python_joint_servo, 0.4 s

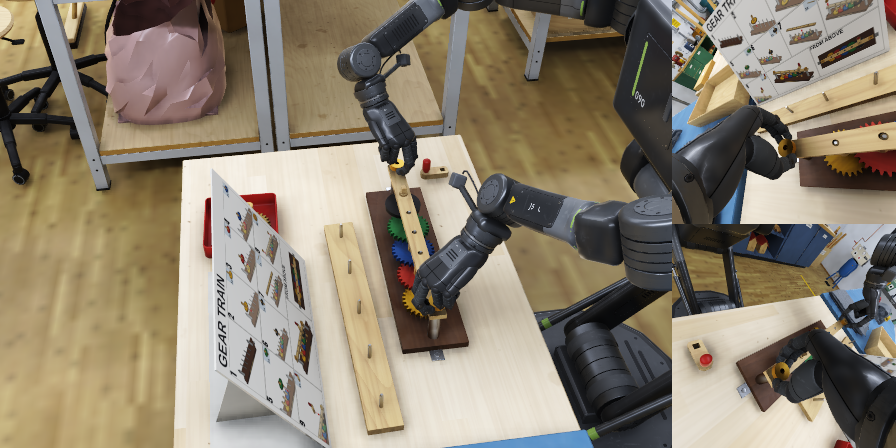R joints 89 37 -104 71 131 -76 -97, 480 -185 110, -1 -1 -100, -51 86 0, 21, tips 15 28 124, 24 64 125, 6 65 125, -10 40 57, -22 41 52. L joints 105 38 -125 114 50 -70 111, 481 185 109, -2 -1 -100, -93 -36 2, 21, tips 17 -28 124, 24 -63 125, 6 -65 124, -10 -41 57, -21 -40 52. Torso joints 304. Base. Camera 739 968 1084, -8 -71 -70, -99 13 -2
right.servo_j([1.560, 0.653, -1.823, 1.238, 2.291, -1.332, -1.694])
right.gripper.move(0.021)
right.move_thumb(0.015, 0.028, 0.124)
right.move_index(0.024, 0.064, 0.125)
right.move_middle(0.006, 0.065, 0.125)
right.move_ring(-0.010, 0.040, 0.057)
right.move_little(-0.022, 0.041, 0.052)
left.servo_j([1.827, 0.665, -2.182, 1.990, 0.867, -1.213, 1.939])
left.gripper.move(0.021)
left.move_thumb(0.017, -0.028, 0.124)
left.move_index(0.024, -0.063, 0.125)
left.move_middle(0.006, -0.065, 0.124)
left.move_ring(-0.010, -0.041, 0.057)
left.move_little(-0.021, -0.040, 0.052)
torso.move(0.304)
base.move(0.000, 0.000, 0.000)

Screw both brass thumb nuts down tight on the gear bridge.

right.servo_j([1.664, 0.878, -1.969, 1.635, 2.075, -0.712, -0.824])
right.gripper.move(0.006)
right.move_thumb(0.018, 0.049, 0.117)
right.move_index(0.022, 0.056, 0.123)
right.move_middle(0.006, 0.057, 0.122)
right.move_ring(-0.010, 0.042, 0.056)
right.move_little(-0.022, 0.042, 0.050)
left.servo_j([1.948, 0.819, -2.364, 1.939, 0.959, -0.521, 1.043])
left.gripper.move(0.006)
left.move_thumb(0.016, -0.047, 0.118)
left.move_index(0.022, -0.056, 0.123)
left.move_middle(0.006, -0.058, 0.122)
left.move_ring(-0.010, -0.042, 0.056)
left.move_little(-0.021, -0.042, 0.051)
